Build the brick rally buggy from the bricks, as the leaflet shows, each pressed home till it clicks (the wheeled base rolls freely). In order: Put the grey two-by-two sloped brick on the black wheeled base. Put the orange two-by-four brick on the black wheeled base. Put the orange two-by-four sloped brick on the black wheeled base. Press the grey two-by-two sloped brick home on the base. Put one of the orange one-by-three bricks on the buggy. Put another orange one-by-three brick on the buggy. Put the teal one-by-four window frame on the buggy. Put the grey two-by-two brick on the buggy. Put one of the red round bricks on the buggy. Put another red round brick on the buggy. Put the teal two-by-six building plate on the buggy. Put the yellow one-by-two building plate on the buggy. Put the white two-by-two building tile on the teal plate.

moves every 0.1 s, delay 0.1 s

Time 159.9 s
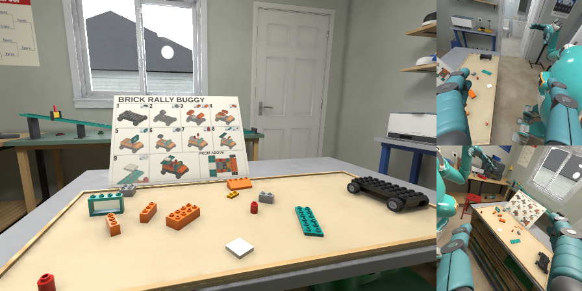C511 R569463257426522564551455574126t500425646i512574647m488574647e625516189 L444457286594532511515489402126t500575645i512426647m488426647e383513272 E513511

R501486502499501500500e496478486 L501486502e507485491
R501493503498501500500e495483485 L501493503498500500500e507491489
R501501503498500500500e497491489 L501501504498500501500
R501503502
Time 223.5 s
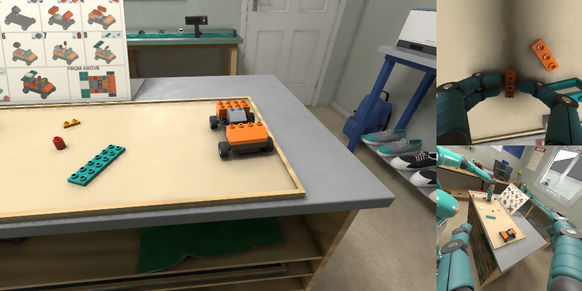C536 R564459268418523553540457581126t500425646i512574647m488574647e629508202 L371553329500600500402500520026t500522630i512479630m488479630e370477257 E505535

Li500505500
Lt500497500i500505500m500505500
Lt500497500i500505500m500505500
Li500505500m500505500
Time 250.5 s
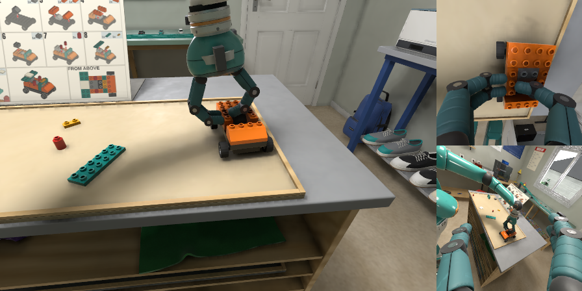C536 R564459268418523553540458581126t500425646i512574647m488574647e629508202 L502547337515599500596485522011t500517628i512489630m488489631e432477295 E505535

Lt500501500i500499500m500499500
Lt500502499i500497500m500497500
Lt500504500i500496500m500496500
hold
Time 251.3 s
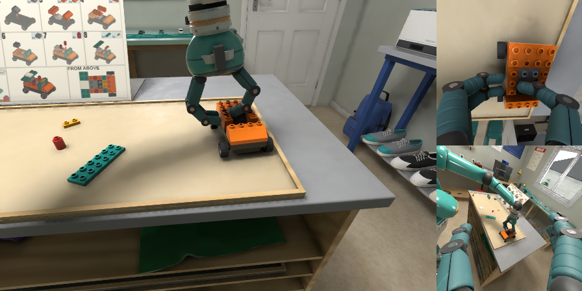C536 R564459268418523553540457581126t500425646i512574647m488574647e629508202 L501547336515599500596485522019t500520629i512484631m488483631e432477295 E505535

hold
hold
L500493500
L500484500
L500478500
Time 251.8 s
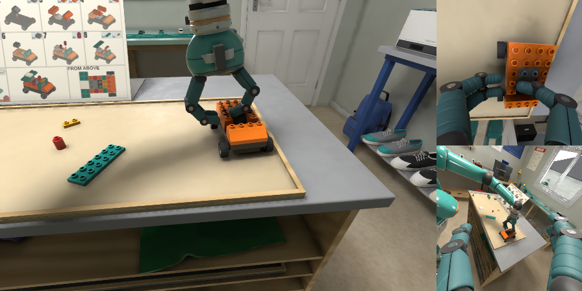C536 R564459268418523553540457581126t500425646i512574647m488574647e629508202 L501544336515599500596485523020t500519629i512482631m488482630e432475295 E505535

L500478500
L499481500
L500487500
L500494500
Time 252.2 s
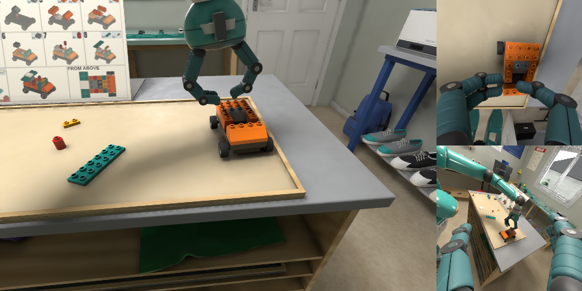C536 R564459268418523553540457581126t500425646i512574647m488574647e629508202 L501536336515599500596485523020t500519629i512482631m488482630e431471296 E505535

hold
hold
hold
B500502499
B502508495
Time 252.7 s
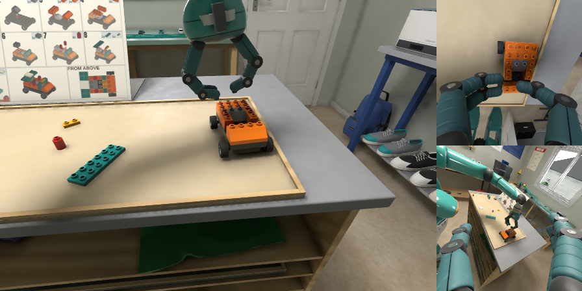C536 R564459268418523553540457581126t500425646i512574647m488574647e628508202 L501535337515599500596485523020t500519629i512482631m488482630e431471296 E505535

B505516490
B507523485
B509528482
B510530480
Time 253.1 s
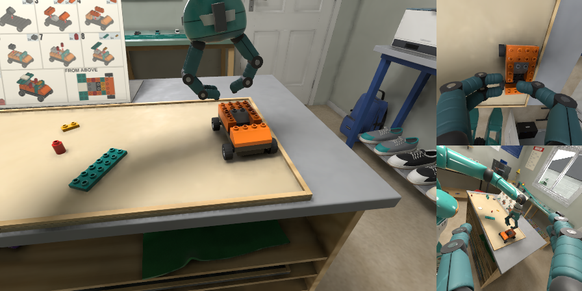C536 R564459268418523553540457581126t500425646i512574647m488574647e628508202 L501535336515599500596485522020t500519629i512482631m488482630e431471296 E505535

B510530480
B508527482
B506521486
B504514490
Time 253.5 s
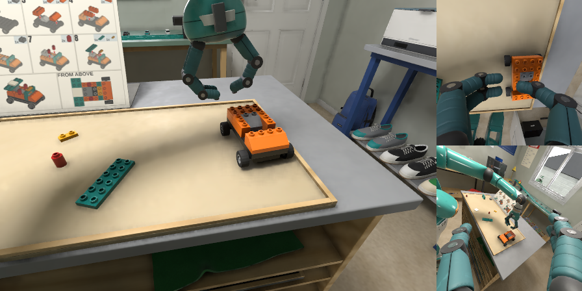C536 R564459268418523553540457581126t500425646i512574647m488574647e629508202 L501535336515599500596485522020t500519629i512482631m488482630e431471295 E505535

hold
hold
hold
hold
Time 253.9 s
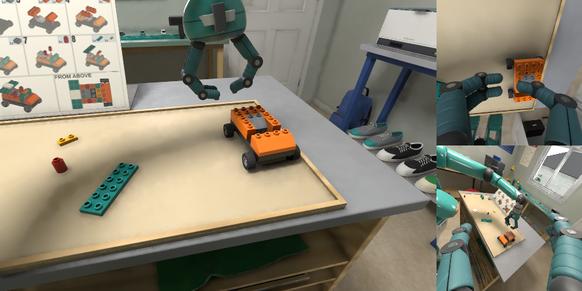C536 R564459268418523553540457581126t500425646i512574647m488574647e629508202 L501535336515599500596485522020t500519629i512482631m488482630e431471296 E505535

hold
hold
hold
hold
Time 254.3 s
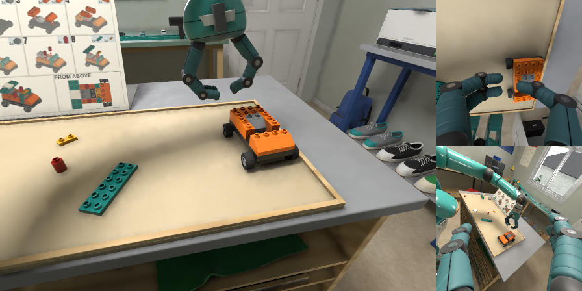C536 R564459268418523553540457581126t500425646i512574647m488574647e629508202 L501535336515599500596485522020t500519629i512482631m488482630e431471296 E505535

L495497499503499499500
L488495498508497497500
L477495496514493493500
L468497493519489489500i500499500m500499500
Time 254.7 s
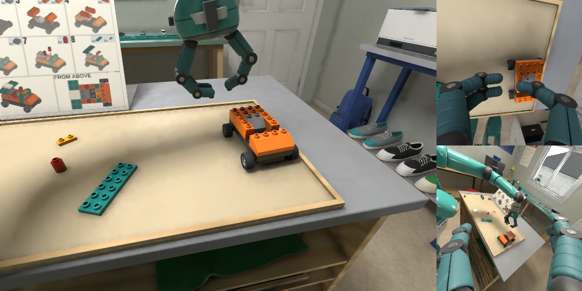C536 R564459268418523553540457581126t500425646i512574647m488574647e629508202 L498533336518598509595481524020t500519629i512482631m488482630e426470295 E505535

L459498491522486488500t500503500i500497500m500497500
L453499489522483488500
L448499488521482489500
L444499489518482490500
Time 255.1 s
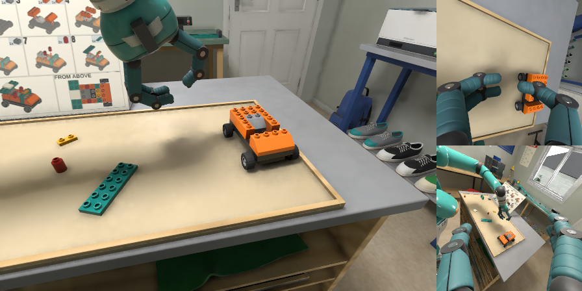C536 R564459268418523553540457581126t500425646i512574647m488574647e629508202 L479532333527586544583456534025t500522629i512480631m488480630e398470285 E505535

L442500497514481493500i500499500
L442500509509481496500e468498468
L441500511503482498500e475489473
L439500504498482500500e477482473
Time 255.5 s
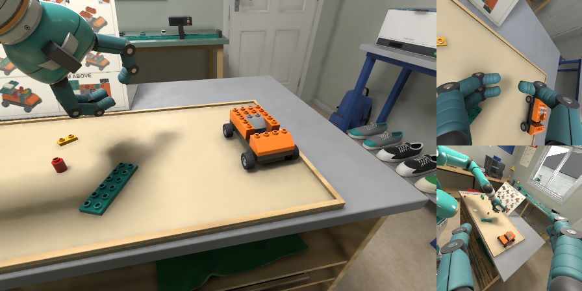C536 R564459268418523553540457581126t500425646i512574647m488574647e629508202 L454532333518574565568443546026t500522629i512479631m488479630e378472268 E505535

L438501496495483500500e480480472
L439500492495483500500e482480471
L438502491496482501500e483480471
L438501491498482501500
